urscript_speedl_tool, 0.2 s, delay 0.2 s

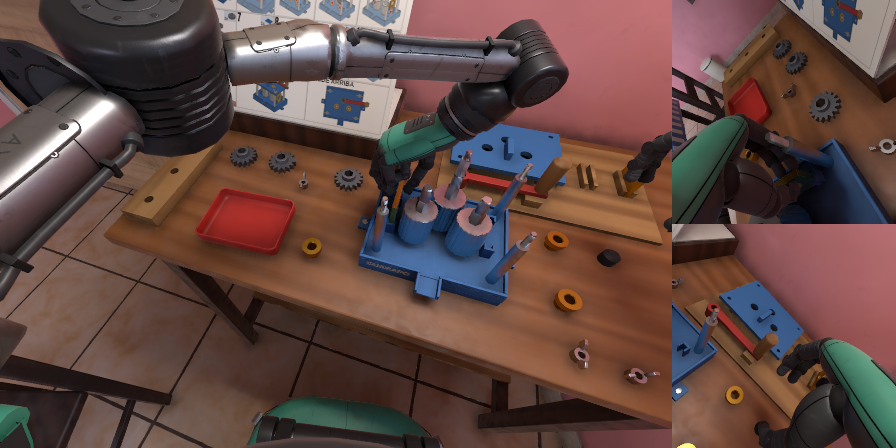R 378 273 232, -1 100 1, 7 -1 100, 59, tips 15 10 125, 24 84 126, 6 84 126, -10 41 66, -22 39 60. L 96 352 328, 3 100 -9, 95 -5 -30, 10, tips 15 -33 125, 24 -58 125, 5 -58 126, -10 -43 56, -22 -42 50. Base. Head 6 46. Camera 1265, -1 81 58, 100 2 0

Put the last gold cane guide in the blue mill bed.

speedl(in_tool([-0.003, 0.003, 0.001, 0.00, 0.00, 0.02]), a=5) # right
rq_move(103) # right
set_thumb([0.000, 0.007, 0.000]) # right
set_index([0.000, -0.010, 0.000]) # right
set_middle([0.000, -0.007, 0.000]) # right
set_ring([0.000, 0.000, 0.000]) # right
set_little([0.000, 0.000, 0.000]) # right
speedl(in_tool([0.000, -0.002, -0.004, 0.00, 0.00, 0.00]), a=5) # left
rq_move(208) # left
set_thumb([0.000, -0.006, 0.000]) # left
set_index([0.000, 0.000, 0.000]) # left
set_middle([0.005, -0.004, 0.000]) # left
set_ring([0.001, 0.008, 0.009]) # left
set_little([0.001, 0.004, 0.012]) # left
set_base([0.000, 0.000, 0.00])
set_head([0.00, 0.00])
